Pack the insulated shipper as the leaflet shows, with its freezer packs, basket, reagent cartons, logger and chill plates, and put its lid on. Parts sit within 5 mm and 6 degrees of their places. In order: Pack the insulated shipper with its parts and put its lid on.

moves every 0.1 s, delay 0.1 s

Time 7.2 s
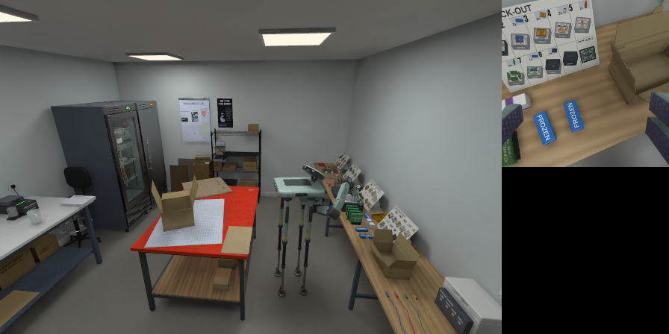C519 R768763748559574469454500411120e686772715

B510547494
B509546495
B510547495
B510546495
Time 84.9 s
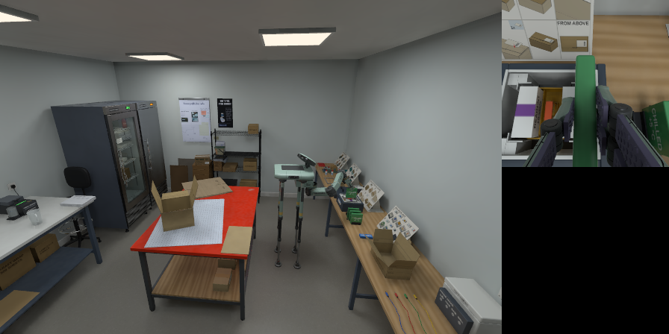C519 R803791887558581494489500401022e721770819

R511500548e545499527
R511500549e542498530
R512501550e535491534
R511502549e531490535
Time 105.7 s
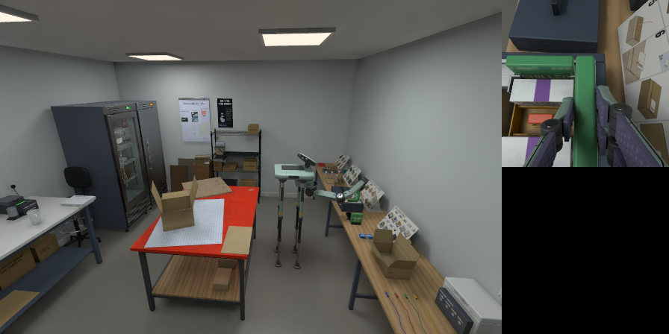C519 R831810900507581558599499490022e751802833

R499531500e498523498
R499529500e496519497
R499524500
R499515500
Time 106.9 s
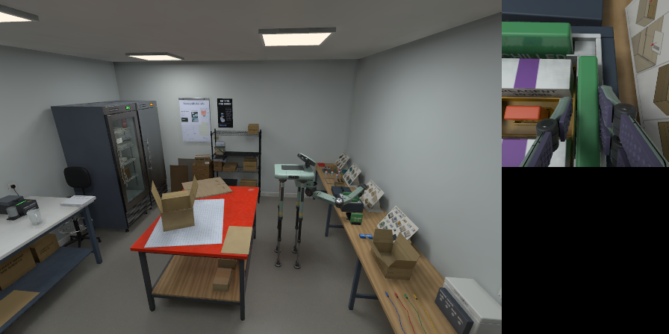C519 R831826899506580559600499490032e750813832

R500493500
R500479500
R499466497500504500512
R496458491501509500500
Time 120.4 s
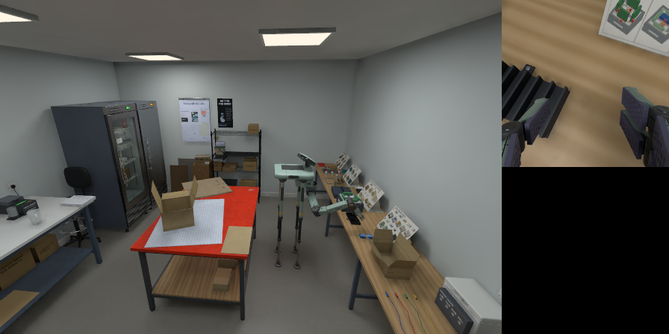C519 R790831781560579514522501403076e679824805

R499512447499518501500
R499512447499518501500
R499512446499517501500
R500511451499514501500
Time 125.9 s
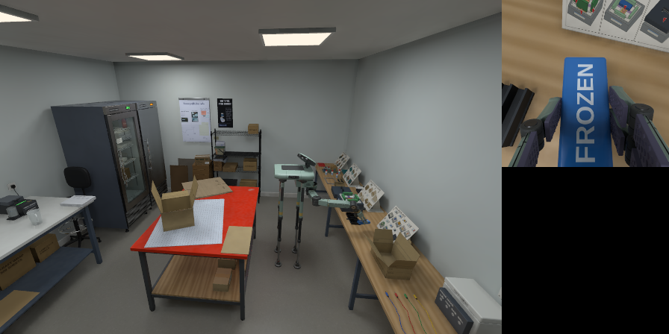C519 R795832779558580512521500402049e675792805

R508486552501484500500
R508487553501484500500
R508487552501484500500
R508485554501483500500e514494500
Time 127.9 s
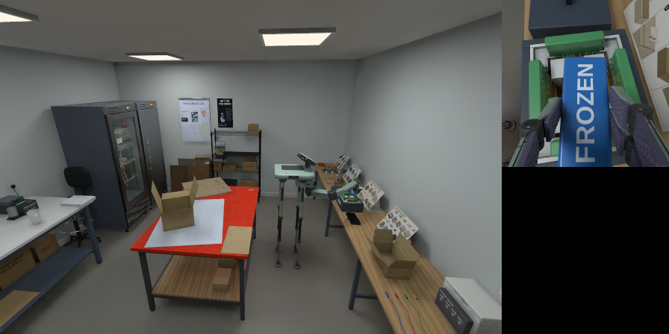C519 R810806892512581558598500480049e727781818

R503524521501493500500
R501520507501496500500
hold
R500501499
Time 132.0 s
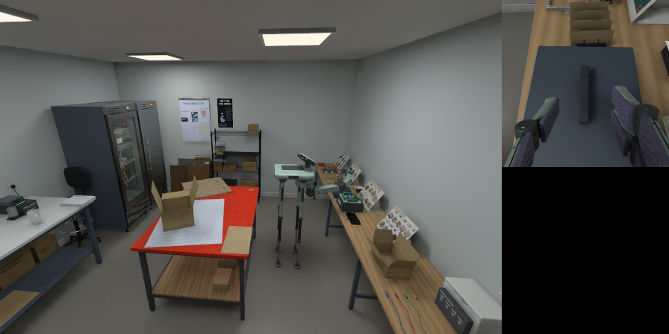C519 R819814979510576564599501484056e765776866

R503505521e505501516
R501503508e502501506
R501501501
hold
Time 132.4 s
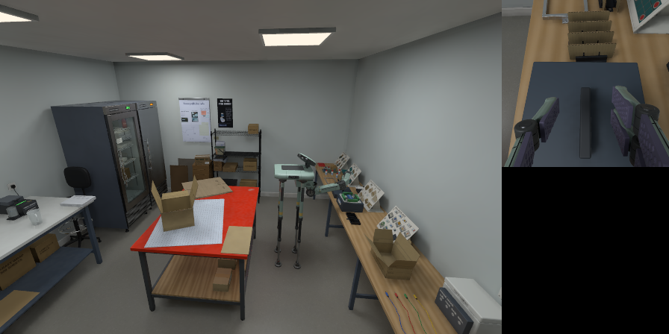C519 R820815987511576565599500484056e766776871

hold
hold
R499514499
R499528498
R500536497
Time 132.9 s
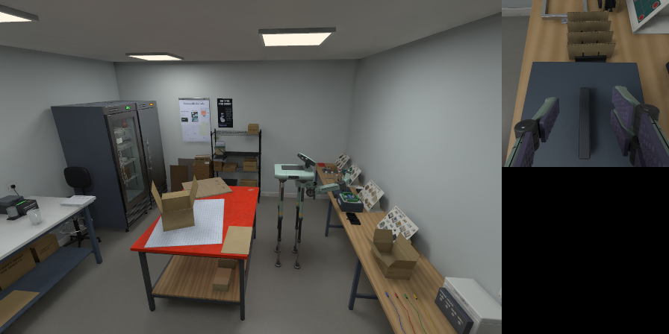C519 R820819987511576565599500484056e767778870

R500536497
R499534498
R500530499
R500523500
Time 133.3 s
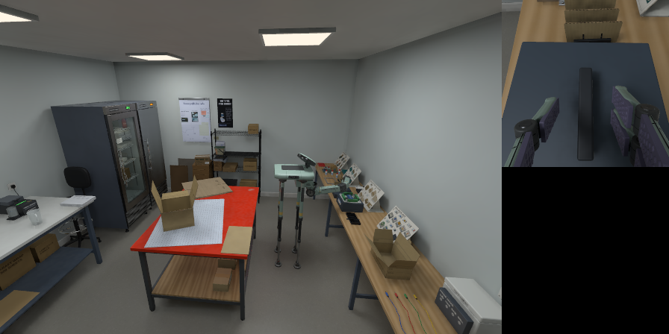C519 R820835986511576565599500483056e768785868

R499515500
R499508500
hold
hold
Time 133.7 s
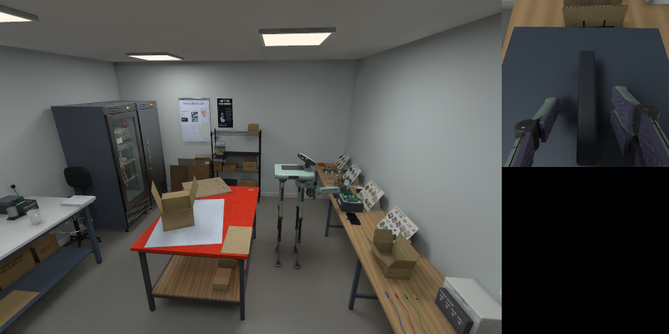C519 R820840986511575565599500483056e768787868

hold
R500500500500500500460
R500500500501500500460
R500500500500500500460
R500500500500500500460
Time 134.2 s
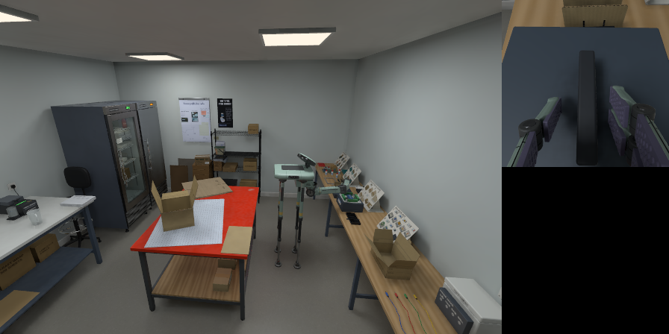C519 R820840986511575565599500483044e768787868

R500500500500500500464
hold
hold
hold
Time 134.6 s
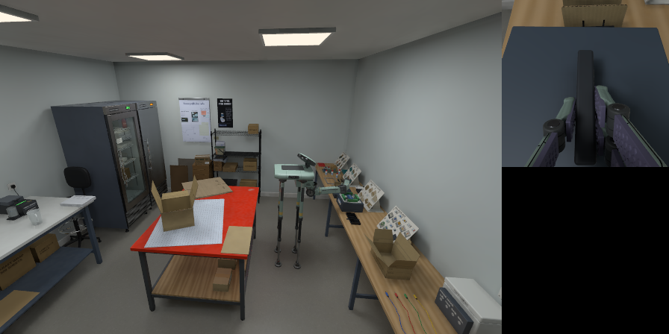C519 R820840986511575565599500483018e768787868

hold
hold
R500492500
R500479500
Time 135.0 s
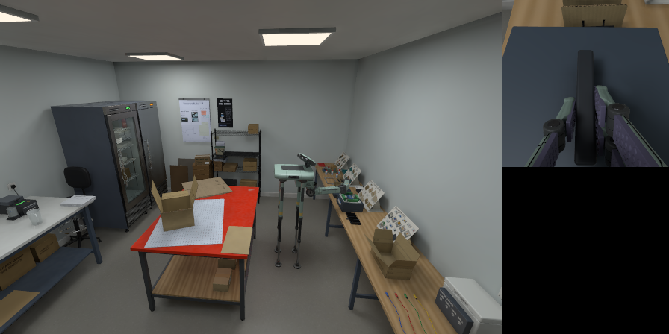C519 R820840986511576565599500483018e768787868

R500462499
R499448497
R500443493501499499500
R499443490
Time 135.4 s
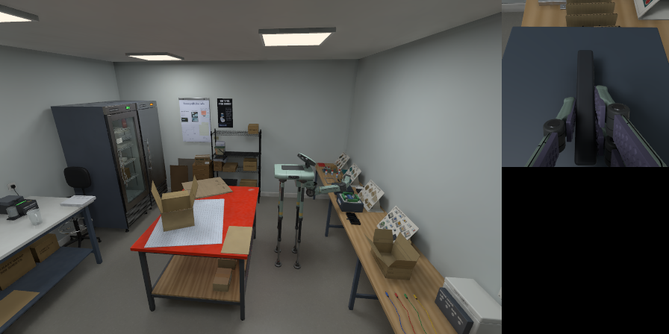C519 R820821984510576564599500484018e766779868

R499446485e490478494
R498449480501500500500e491485491
R497453473501499500500e493495485
R496458466
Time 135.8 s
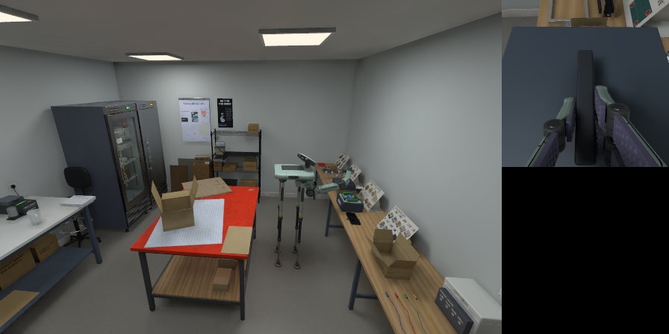C519 R818799976509576565599500486018e762772864

R496466459e490501475
R495473452500499500500e489508471
R495481449e487509469
R495486446e483507466
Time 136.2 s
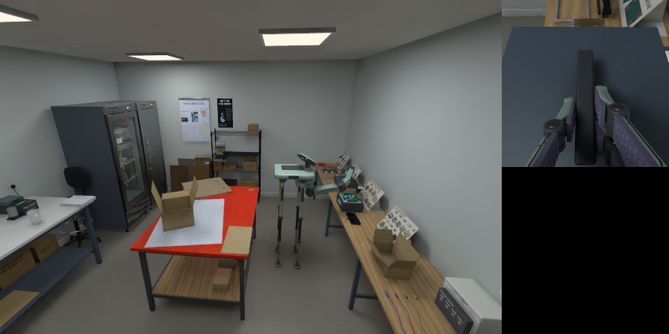C519 R817787956509576565599500487018e757774852

R494489447e481505467
R494490446500499500500e480505469
R495490446e480506472
R495490446e480506474
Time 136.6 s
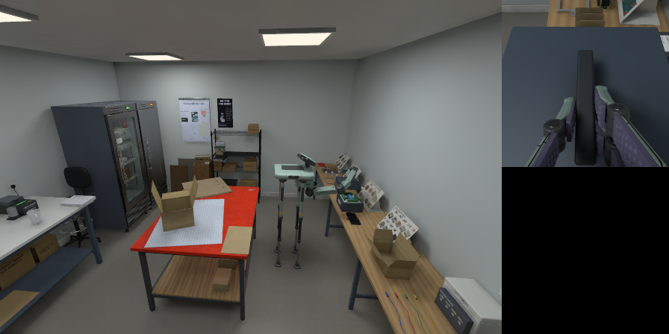C519 R814783933508576565599500488018e749776838

R495492446501499500500e481507476
R494495445e480508476
R494503446e479511476
R494513449500500500500
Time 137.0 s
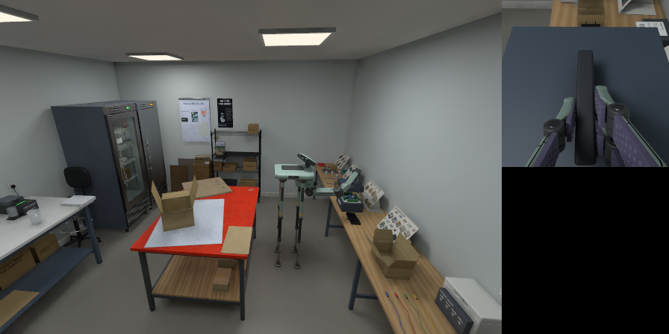C519 R812781910507575565599500489018e740779828

R496521461
R498526478
R499522492
R500509498
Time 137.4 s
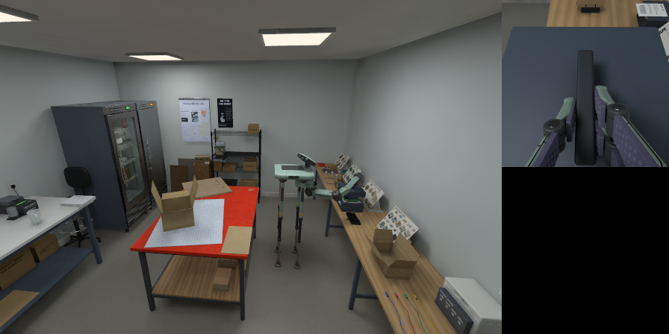C519 R811791899507575565599500489018e735787822

R499500499500499500500
hold
hold
R500505500
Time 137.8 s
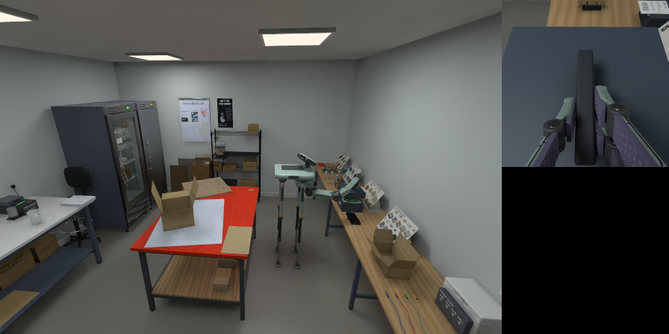C519 R811791899507576565599500490018e735787822

R500512500501501500500
R500518500
R500521499501500500500
R499522499
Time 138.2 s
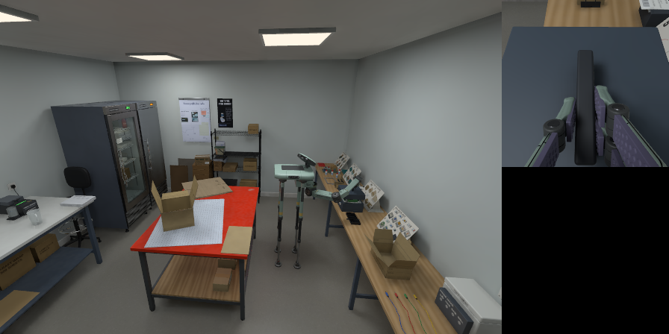C519 R811799899507575565599500489018e734792820

R499521500
R499518500
R500513499
R500508499
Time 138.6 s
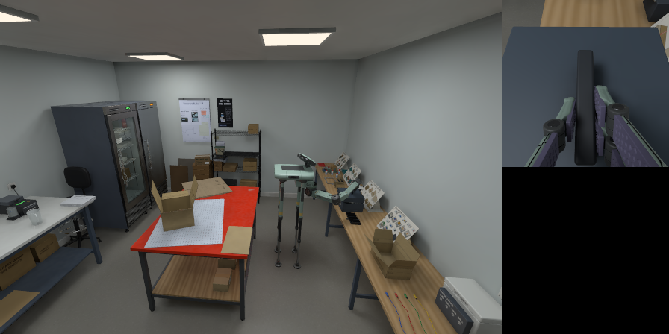C519 R811808899507575566599500489018e733797818

R500506499
R500504500
R499503500
R499503500
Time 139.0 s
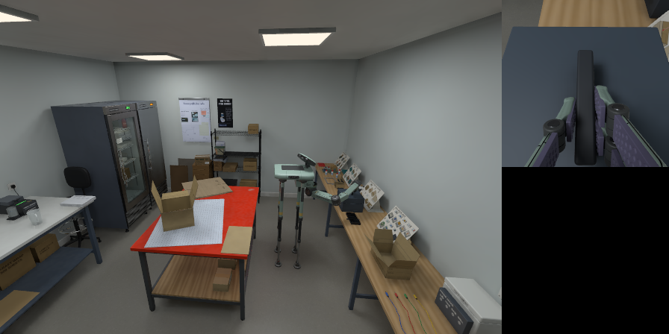C519 R811810899507575566599500489018e733798818

R500503499
R500503499
R500504500
R500502500
R500501500
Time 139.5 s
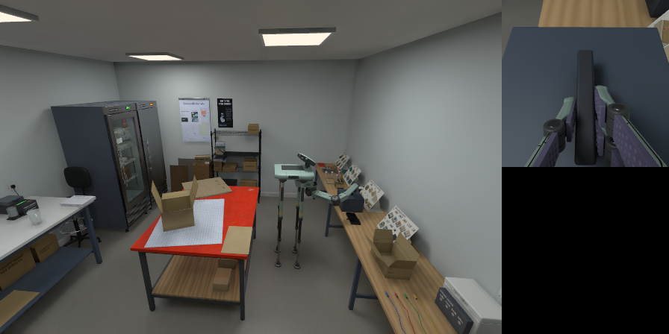C519 R811811899507575566599500489018e733799818

hold
hold
R500502500499500500530
hold
hold
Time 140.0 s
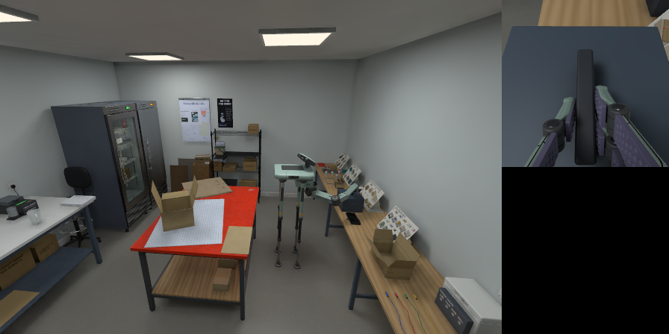C519 R811812899507575565599500489024e733799818

hold
hold
hold
hold
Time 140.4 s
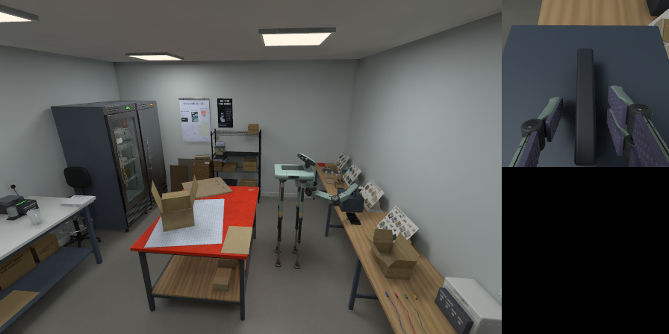C519 R811811899507575565599500489048e733799818

hold
R500494498501500500540
R499484495501500500540
R498475488500500500540
R498470479499500500540
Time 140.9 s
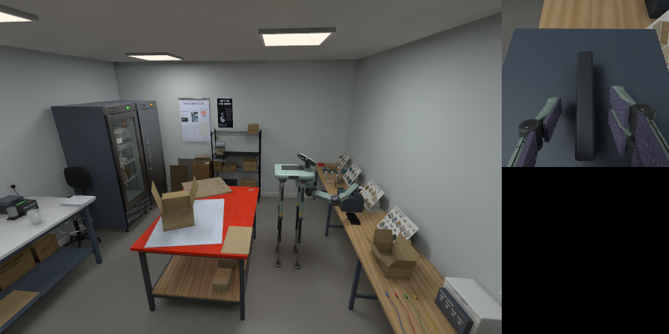C519 R810807897507575566599500489059e732796818

R497468473500500500540
R497468471500500500540
R497473474500500500540
R498480481
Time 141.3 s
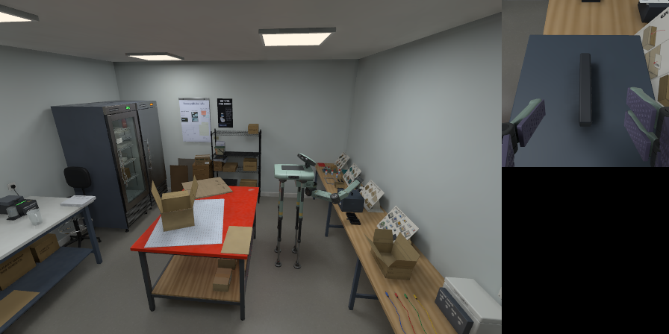C519 R809793886507575566599500489093e730790817

R499488488
R500495495
hold
hold
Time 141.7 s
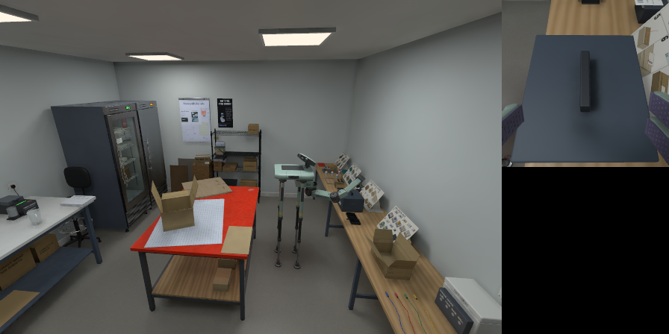C519 R809789881507575566599500489120e730788818

hold
hold
hold
hold
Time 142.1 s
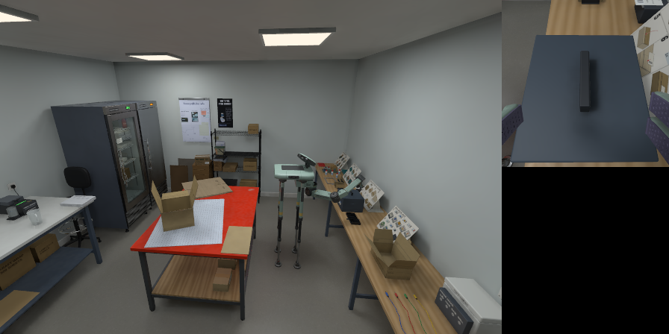C519 R809789882507575566599500489120e730788818

hold
hold
hold
hold
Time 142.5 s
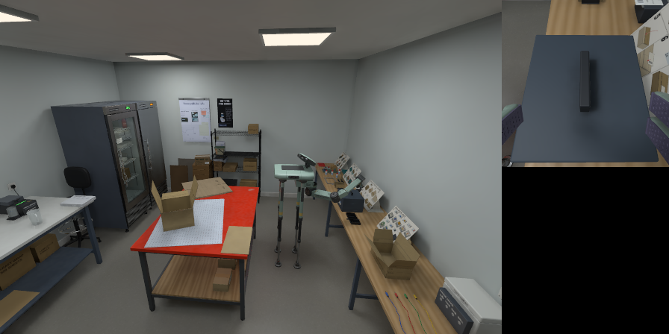C519 R809789882507575566599500489120e730788818

done
